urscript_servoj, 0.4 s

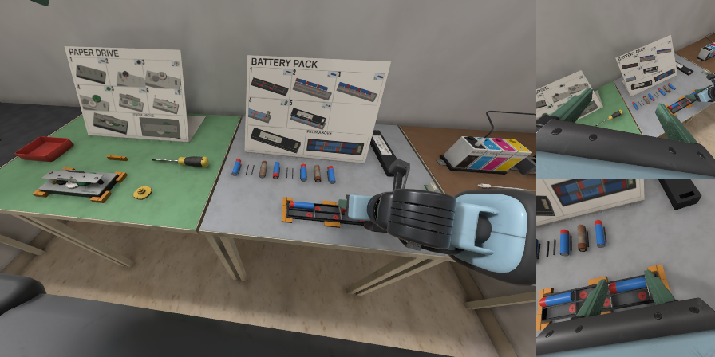R joints 104 51 -85 135 -140 87 83, 488 -188 38, 61 0 -79, 1 -100 0, 64. L joints 35 116 53 129 -72 64 21, 396 241 452, 83 -27 -50, -48 -79 -38, 110. Torso joints 353. Base. Camera 210 9 430, 65 8 -75, 12 -99 0
servoj([1.8167, 0.8865, -1.4800, 2.3575, -2.4500, 1.5255, 1.4496]) # right
rq_move(106) # right
servoj([0.6135, 2.0290, 0.9303, 2.2483, -1.2603, 1.1233, 0.3697]) # left
rq_move(0) # left
set_torso([0.353])
set_base([0.000, 0.000, 0.0000])

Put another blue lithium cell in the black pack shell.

servoj([1.8082, 0.8865, -1.4844, 2.3547, -2.4619, 1.5204, 1.4507]) # right
rq_move(71) # right
